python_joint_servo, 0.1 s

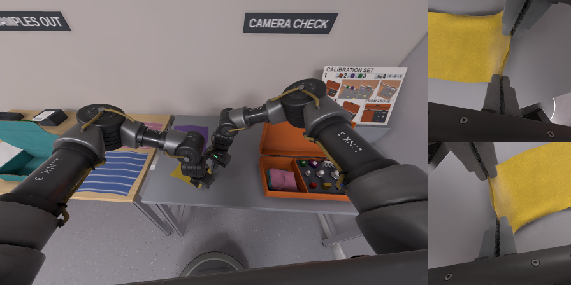R joints 94 7 -123 83 -47 17 30, 520 -40 60, -14 21 -97, 65 76 7, 4. L joints 86 4 -109 106 -68 -23 149, 459 13 61, 23 -11 -97, -65 -76 -7, 3. Torso joints 814. Base. Head -5 46. Camera 130 -7 661, 69 -6 -72, -9 -100 0
right.servo_j([1.632, 0.116, -2.146, 1.454, -0.826, 0.300, 0.526])
right.gripper.move(0.004)
left.servo_j([1.503, 0.073, -1.906, 1.851, -1.193, -0.405, 2.600])
left.gripper.move(0.003)
torso.move(0.814)
base.move(0.000, 0.000, 0.000)
head.move(-0.087, 0.804)

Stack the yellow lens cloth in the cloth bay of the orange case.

right.servo_j([1.678, 0.118, -2.109, 1.440, -0.864, 0.338, 0.580])
right.gripper.move(0.002)
left.servo_j([1.565, 0.116, -1.869, 1.860, -1.196, -0.331, 2.511])
left.gripper.move(0.000)
